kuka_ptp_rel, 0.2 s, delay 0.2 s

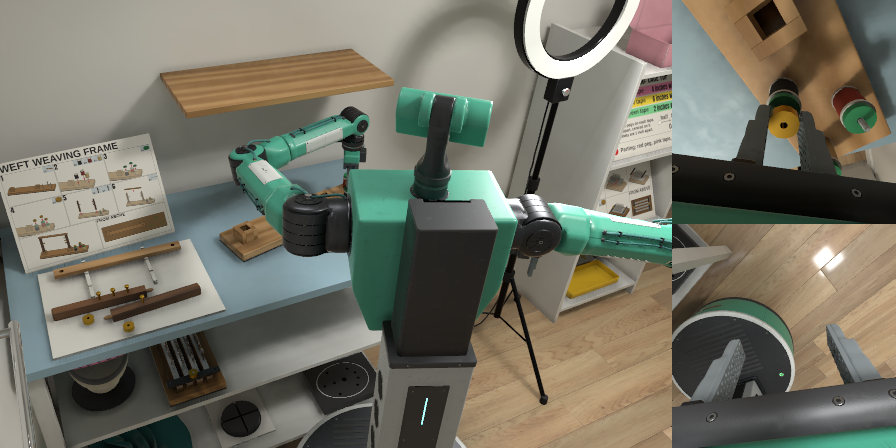R joints 0 80 -24 137 -115 81 -120, 336 -373 6, 0 0 -100, -16 -99 0, 76. L joints 79 23 -78 82 79 -95 141, 658 88 109, 0 0 -100, 99 -11 0, 26. Torso joints 576. Base. Camera -1032 308 1151, 81 -9 -58, -7 -100 5

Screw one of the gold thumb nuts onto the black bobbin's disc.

L: PTP_REL {A1 0.11, A2 0.01, A3 -0.18, A4 -0.02, A5 0.12, A6 0.12, A7 0.01}
L: GRIP(0.4)
